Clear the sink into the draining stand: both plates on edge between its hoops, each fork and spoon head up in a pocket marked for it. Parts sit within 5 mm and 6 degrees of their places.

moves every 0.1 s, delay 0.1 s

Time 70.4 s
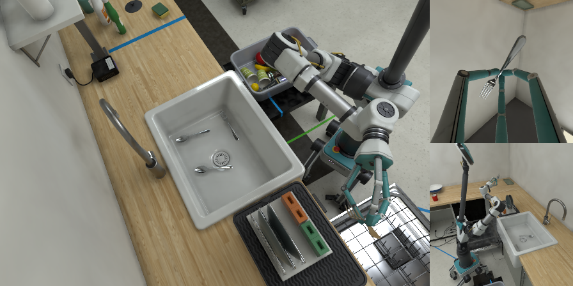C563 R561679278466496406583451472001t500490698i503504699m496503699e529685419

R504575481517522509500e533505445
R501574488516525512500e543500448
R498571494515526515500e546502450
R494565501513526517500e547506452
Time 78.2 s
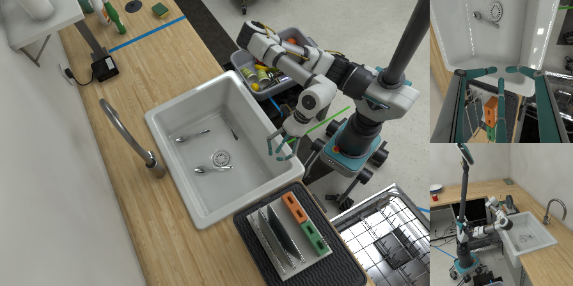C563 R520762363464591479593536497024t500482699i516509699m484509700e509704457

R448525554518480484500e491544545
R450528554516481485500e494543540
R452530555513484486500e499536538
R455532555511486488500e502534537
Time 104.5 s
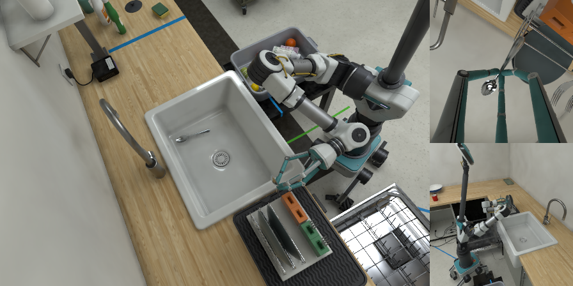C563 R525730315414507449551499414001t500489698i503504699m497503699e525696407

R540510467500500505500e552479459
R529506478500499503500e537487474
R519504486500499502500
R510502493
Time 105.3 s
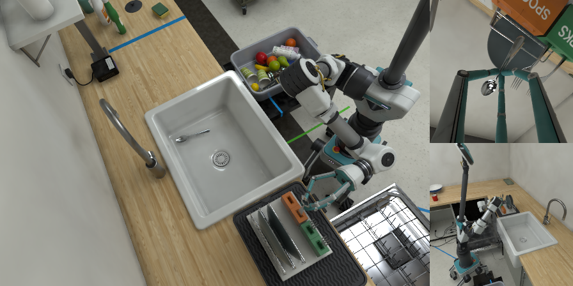C563 R539734303414501449551502414001t500489698i503504699m497503699e541690394

hold
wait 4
R501504500502500499500
R500510499503500498500
R500515499504500498500
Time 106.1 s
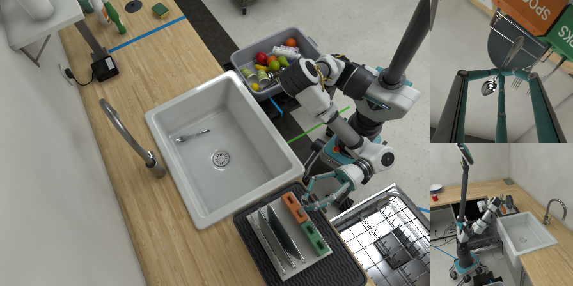C563 R539734303414502449551502414001t500489698i503504699m497503699e541690394

R500517499
R501517500502499499500
R501518500
R500519500e498510492
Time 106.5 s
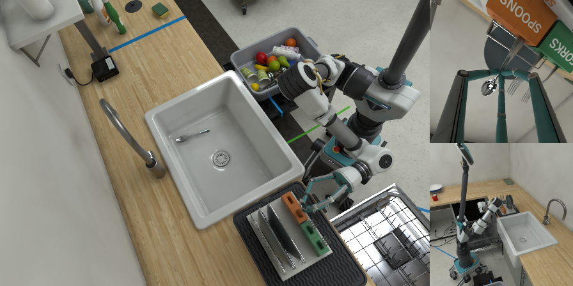C563 R539740302414505448552504415001t500489698i503504699m497503699e540693392

R500520499e500509491
R501519499e502509490
R501519500e506505491
R500517500e509501492
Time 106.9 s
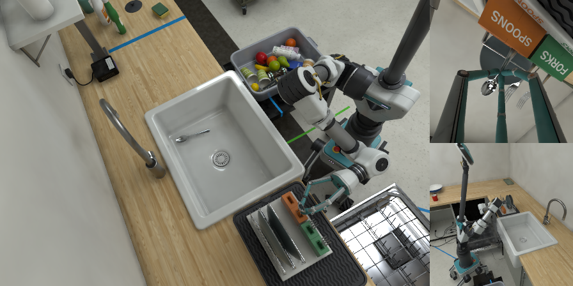C563 R538747302415506448552505415001t500489698i503504699m497503699e540695390

R501513500e510498494
R502508500e507498496
hold
R501500500
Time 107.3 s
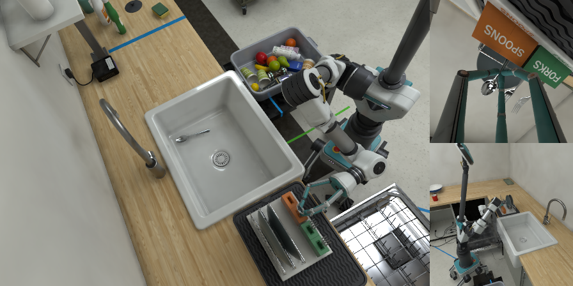C563 R538753302415506448552505415001t500489698i503504699m497503699e543695388

hold
R501499500
Rt500519493i476485487m525485487
Rt500506498i492495496m509495496
Rt500499500i501500500m499500500
Rt500499500i501500500m499500500
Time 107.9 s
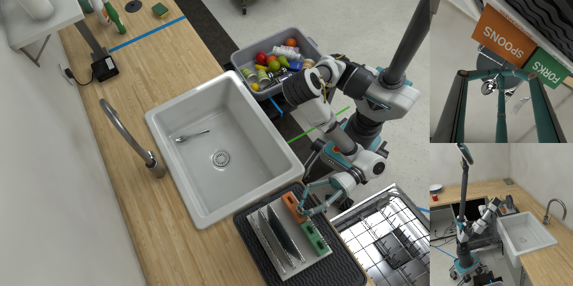C563 R538753302415506448552505415003t500488698i504504699m496503699e543695388

Rt500499500i501500500m499501500
Rt500499500i501501500m499501500
Rt500495500i506503500m495503500
Rt500493501i510504500m492504500
Rt500495501i508503500
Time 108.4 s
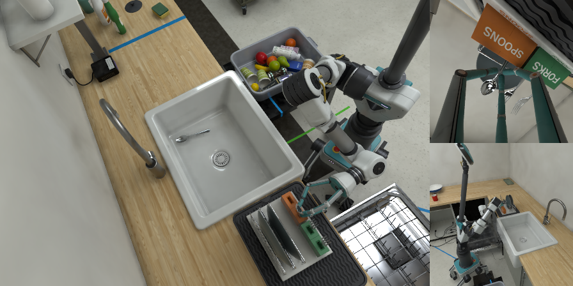C563 R538753302415506448552505415014t500483699i509507699m491506700e543695388

Rt500499501m496502500
R503499501t500502500i501500500
R509498505t500503500
R517498509
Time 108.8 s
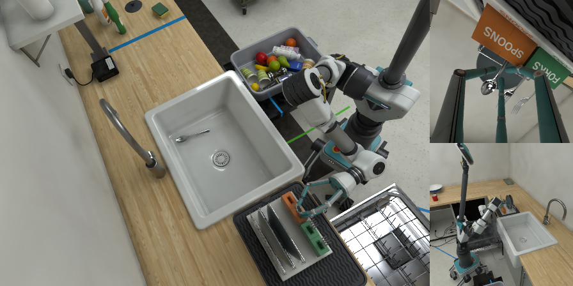C563 R538753302415506448552505415023t500481700i515509699m486509700e543695388

R523497513e517492496
R525497516e525484498
R524494519e522482502
R520492521
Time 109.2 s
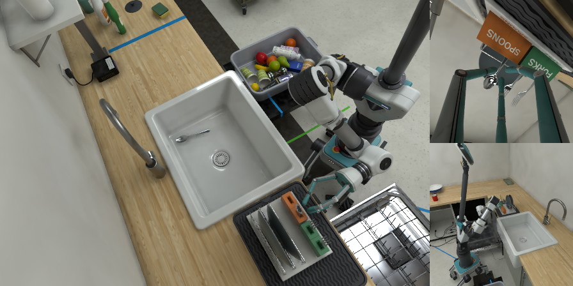C563 R545752307415506448552505415022t500482700i515509699m485509700e548692387

R512494516500501500500
hold
hold
hold
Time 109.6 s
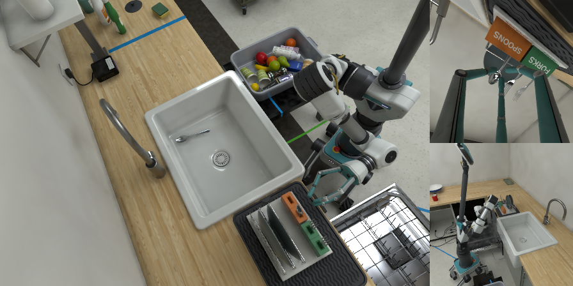C563 R549751312415506448552504415022t500482700i515509699m485509700e551689388

hold
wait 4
R499499504501500497500t500499500i501500500m499501500
R495498509503500494500
R487496519506500487500
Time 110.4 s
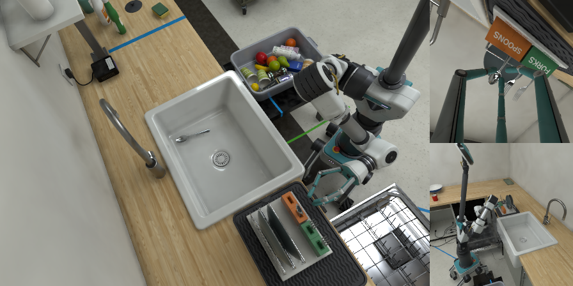C563 R549751312415506448552504415022t500482700i515509699m485509700e551689388

R479494529508500480500
R470494540511501473500e438496576
R461495549513501468500e432505594
R454498556514501466500e433517606
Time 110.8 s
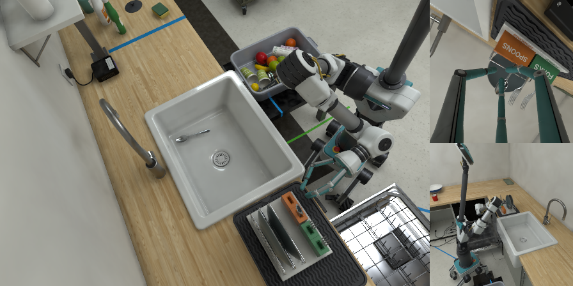C563 R542751320418528450552501415024t500481700i516509699m485510700e537687404

R450502559514502466500e433537605
R446507560513502469500e442552598
R444511559512502472500
R443515558511502476500
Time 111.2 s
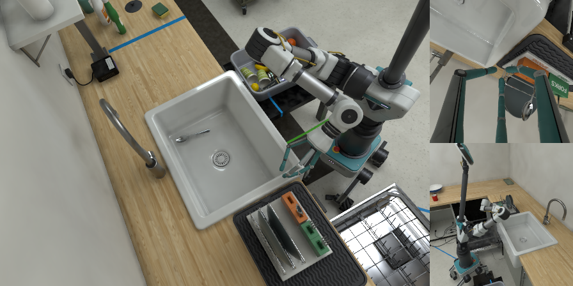C563 R526754340436565459550495414024t500481700i516509699m484510700e514696439

R444517556510502480500
R444520555509502484500e490547568
R443523553508502486500e496544562
R442525553507501487500e500545556
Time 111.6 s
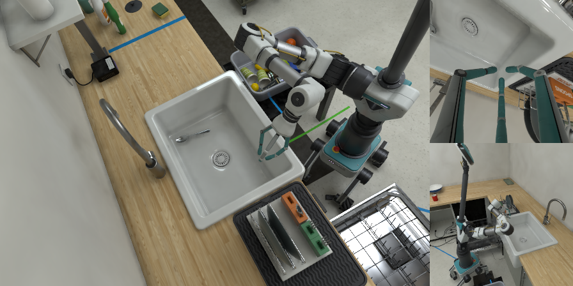C563 R505763363457585470547493412024t500481700i516509699m484510700e505717472

R442526552507501488500e503541548
R441528551507501489500e505538542
R440529549506502489500
R439529547506502490500
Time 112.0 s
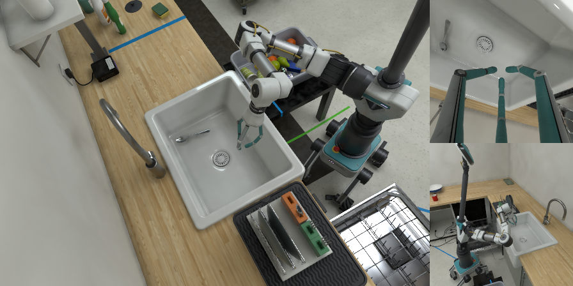C563 R487772379469592477545492411024t500481700i516509699m484510700e506728485

R438530545506502490500
R438532543506502491500
R437532542505502491500
R437533541505502492500e497508498
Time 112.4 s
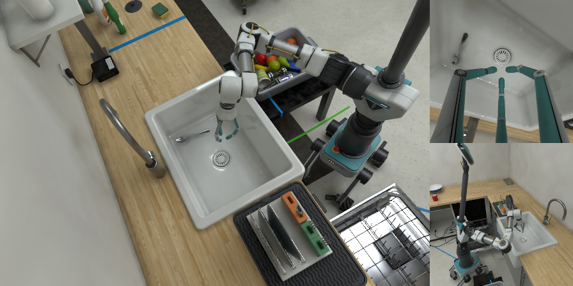C563 R467783395481597483542493410024t500481700i516509699m484510700e507737492

R436534539505502492500e494503491
R438534536505502493500e492498484
R441532534505503494500
R448527530504502495500
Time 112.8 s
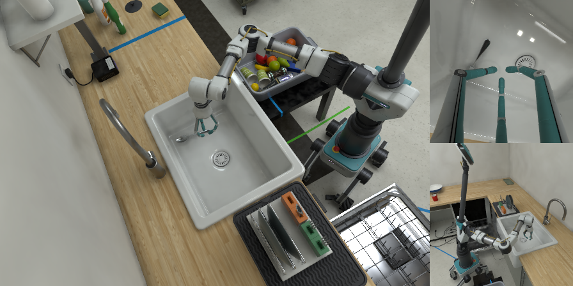C563 R445795409492599489540493408024t500481700i516509699m484510700e506739490

R458521525503502496500
R471515518502501497500
R482509511502501499500
R492504505
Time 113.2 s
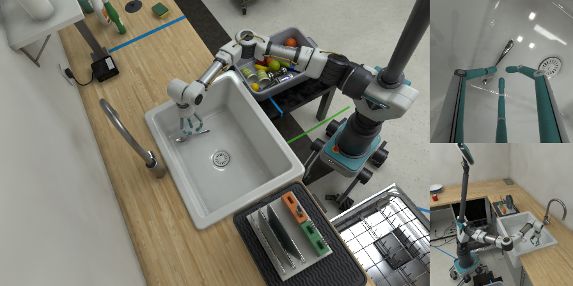C563 R429804419499600493537494407024t500481700i516509699m484510700e503738482

hold
hold
hold
hold
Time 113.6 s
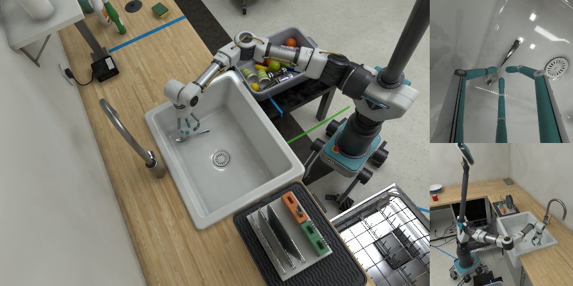C563 R427806420499600494537495407024t500481700i516509699m484510700e502738480

hold
R501497500
hold
hold
hold
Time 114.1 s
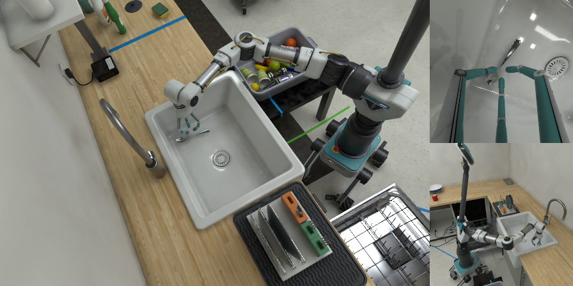C563 R426806420499600494537495407024t500481700i516509699m484510700e502738480

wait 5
R502507498500501500500
R503516497500503500500
R503524497500504500500
R502525497e498506496
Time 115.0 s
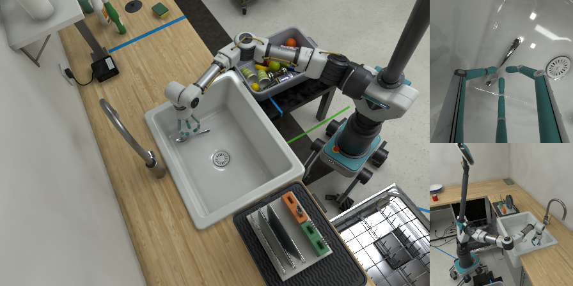C563 R427809419499600494535495406024t500481700i516509699m484510700e502739480

R502521498500502500500e498504495
R502517499e497501493
R502514499e498504495
R502512500e498503495
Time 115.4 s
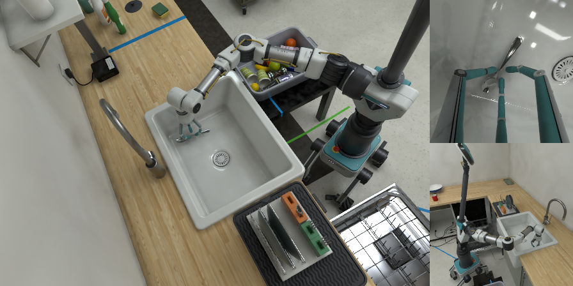C563 R427817419499600495533495406024t500481700i516509699m484510700e501740480

Re498505496
R501502500
hold
hold
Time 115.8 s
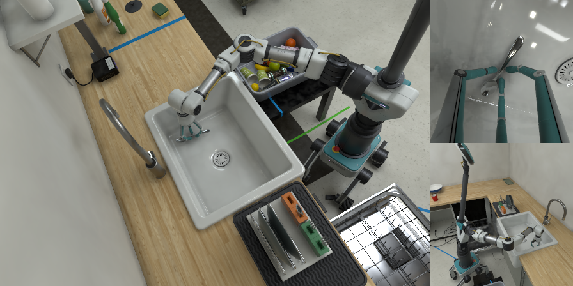C563 R427820419499600495533495406024t500481700i516509699m484510700e501741480

R501498500499501500500t500503500i498499500m503498500
Rt500505500i496498500m505497500
Rt500505500m505497500
Rt500505500i496498500m505497500
Rt500505500i496498500m505497500
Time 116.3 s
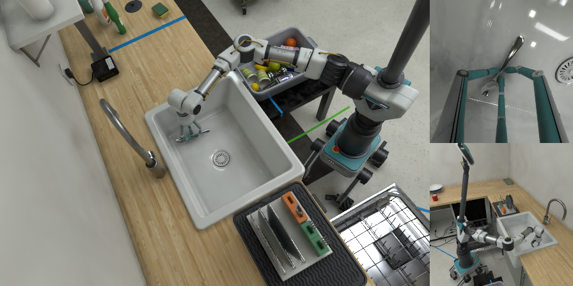C563 R426820419499600494532494405015t500486700i513507699m489507700e501742480

Rt500501500i496497500m505497500
Ri496497500m505496499
Rt500500499i496496500m505496499
Ri496496500
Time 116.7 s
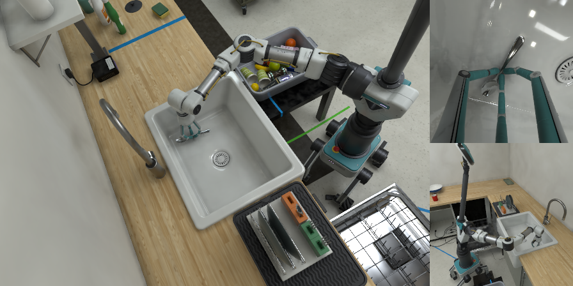C563 R426820419499600494532494405008t500487700i509506700m494504700e501742480

Ri495496500m500499500
Rt500505498i494496497m506496497
Rt500516495i483489491m519489491
Rt500526489i472483483m530482482
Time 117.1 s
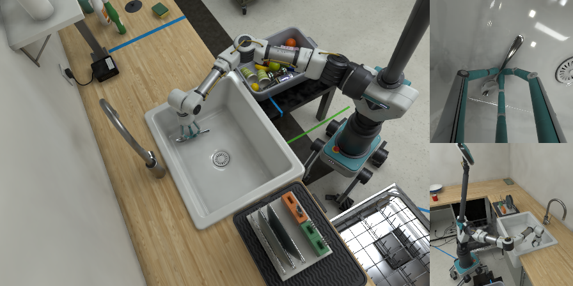C563 R426820419499600494532494405004t500487699i505504700m496503700e501742480

Rt500528488i468481481m533480480
Ri468481481
Rt500525489
hold
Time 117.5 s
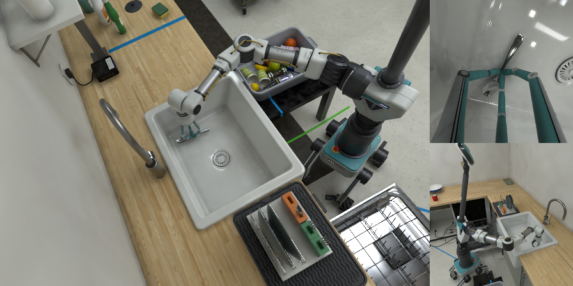C563 R426820419499600494532494405001t500489698i504504699m498503699e501742480

R502497500
R502493500
R503487499
R507476495499500501500
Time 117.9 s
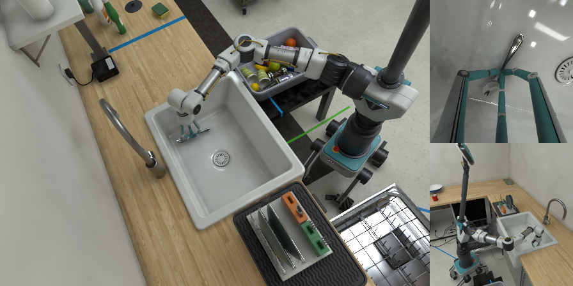C563 R426819419499600494532494405001t500489698i504504699m498503699e501741480

R514468490499500503500
R526463479497500506500
R538462469496500509500e508495519
R547462459494500511500
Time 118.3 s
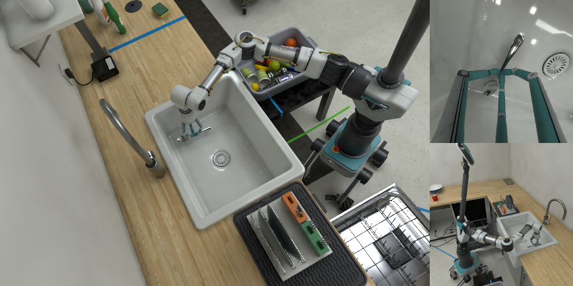C563 R431809414495600492532494405001t500489698i504504699m498503699e503740483

R552461455493500512500
R553461454493499513500
R552459454492499514500
R551457455491499516500
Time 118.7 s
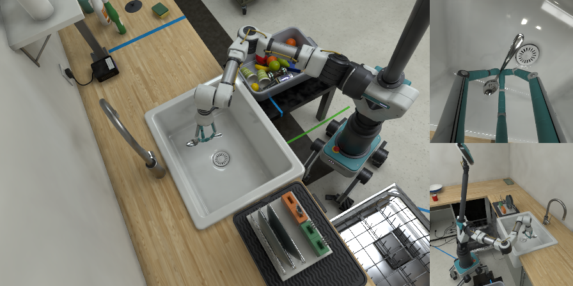C563 R449794396477596483534491406001t500489698i504504699m498503699e506739490

R551455455490499517500
R549454456490499519500e501490497
R548453456490498520500e499484491
R548453456490498521500
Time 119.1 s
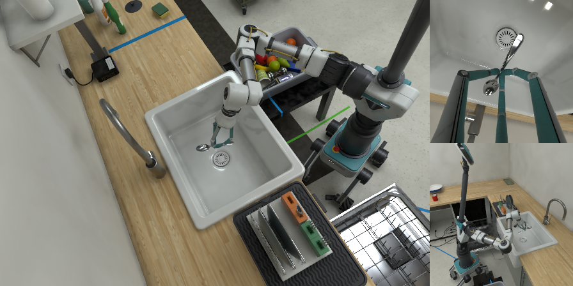C563 R463781382460588474536489408001t500489698i504504699m498503699e506738490

R548454456490498521500
R547454456490498521500
R546453456489499521500e493476465
R546453456490499522500e494470458
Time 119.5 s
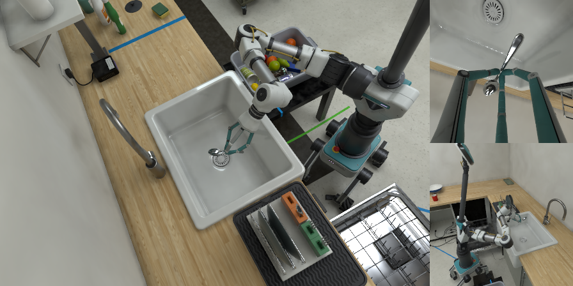C563 R477764367440571463541488410001t500489698i504504699m498503699e504731483

R546454455490499522500
R546454455490499522500
R546455455490499522500e502468439
R546457455490499522500e507467436
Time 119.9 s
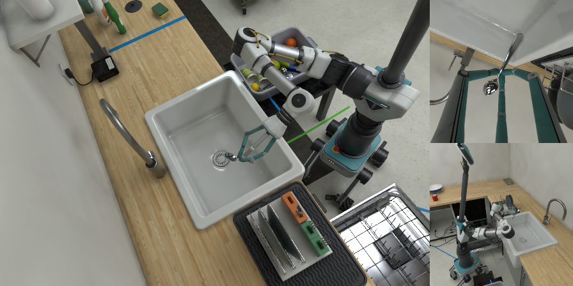C563 R491746351425549455545489411001t500490698i504504699m498503699e503719465

R549460454491499522500e512467431
R553468452492499522500e518471422
R557480451494499521500e524475416
R558494452497499519500e534472418
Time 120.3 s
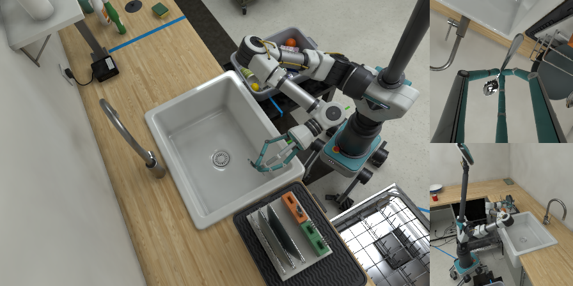C563 R507732334416523451549492413001t500490698i504504699m498503699e507707441

R557502456498499516500e544471424
R550506463499500513500e549469437
R542507470499500510500e545477449
R529505479500500507500e531487466
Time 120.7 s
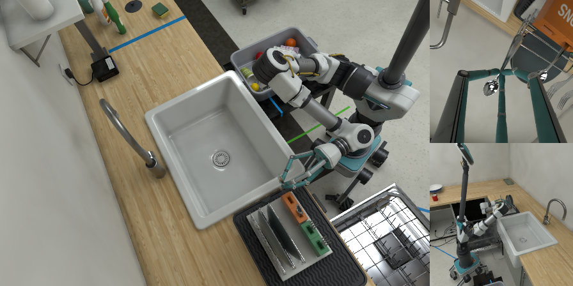C563 R527732318413504450550499413001t500490698i504504699m498503699e526694409

R519503487500499505500e518497478
R509501494
hold
R503499500
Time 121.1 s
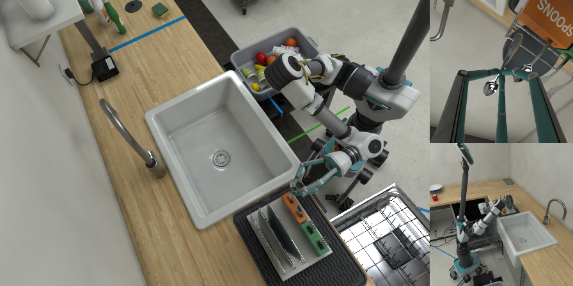C563 R532733315414501450550502414001t500490698i504504699m498503699e531693403

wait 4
R501499500
hold
hold
hold
R502499500
hold
hold
hold
R502505501499500499500e499500500
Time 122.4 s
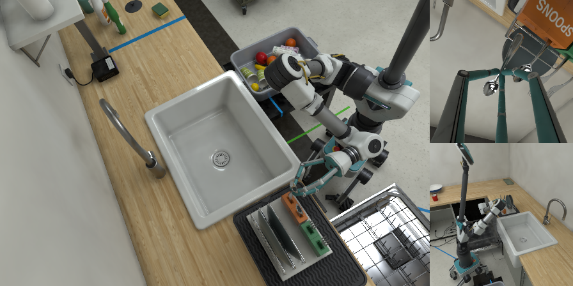C563 R532733315414501449551501414001t500490698i504504699m498503699e531693403

R503511501498499497500e502499499
R503516501498498497500e504497499
R502517501498499497500e503499497
R501517501
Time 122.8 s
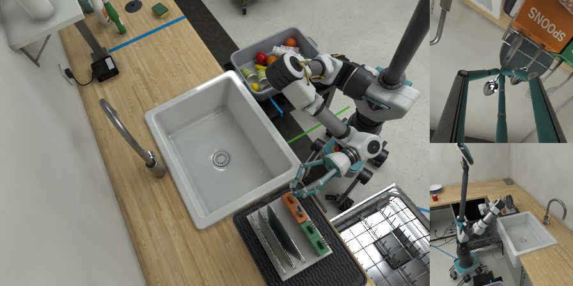C563 R532737315414502448552498414001t500490698i504504699m498503699e532692403

R501518500
R501519499
R501520499
R501521500
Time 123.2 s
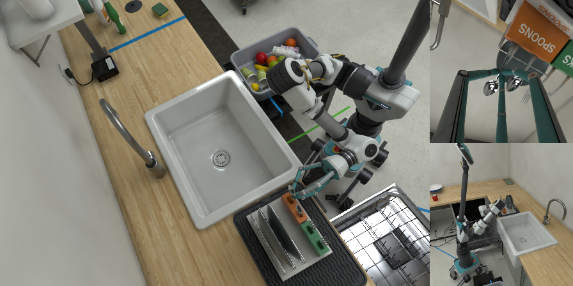C563 R532744315414503448552497414001t500490698i504504699m498503699e532694400

R500520500
R500517500e498509492
R501513500
R502508500
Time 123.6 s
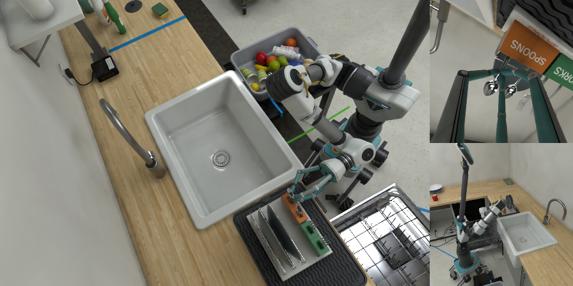C563 R531751315414503448552497414001t500490698i504504699m498503699e531698396

hold
R501500500
hold
hold
Rt500513496i483490492m517489492
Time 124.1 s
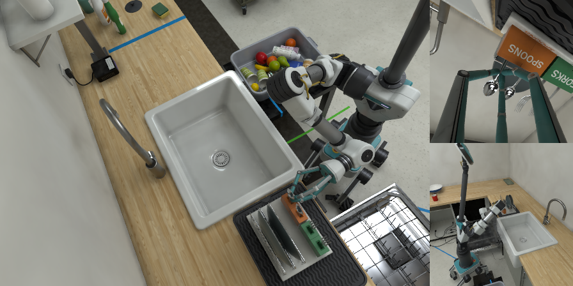C563 R532752315414503448552497414001t500490698i504504699m497503699e532699395

Rt500499500i500500501m501500500
Ri501500500m499500500
Rt500499499i501500499m499500499
Rt500499499i501500499m499501499
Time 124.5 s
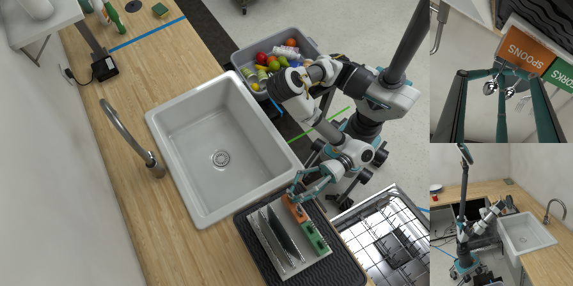C563 R532753315414503448552497414006t500487699i506505700m495504700e532699395

Rt500498500i502501500m498501500
Rt500494501i508504500m492504500
Rt500493501m491504500
Rt500496501
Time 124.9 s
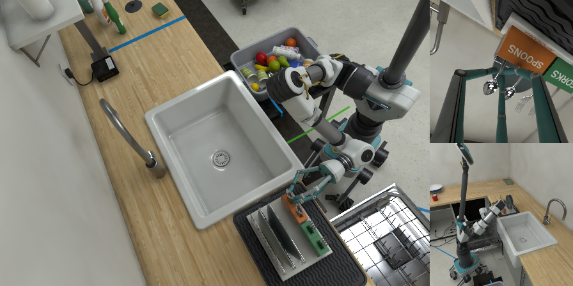C563 R532753315414503448552497414017t500482699i511508699m490507699e532699395

Rt500501500i502500500
R506499502t500503500e503495500
R513499507e510492497
R521498512e516486496
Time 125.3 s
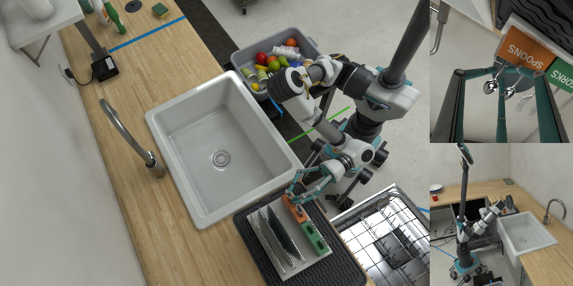C563 R532753315414503448552497414022t500482699i515509699m486509699e532699395

R525497515e523482495
R525496518e526477498
R521494520500500500500e525476503
R516494519e518481505
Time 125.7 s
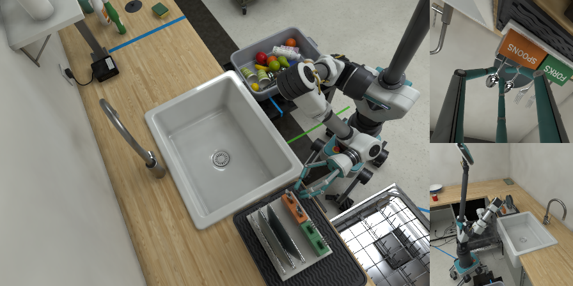C563 R540752320415503448552497415022t500482699i515509699m486509699e539693393

Re509489504
R504498505
hold
hold
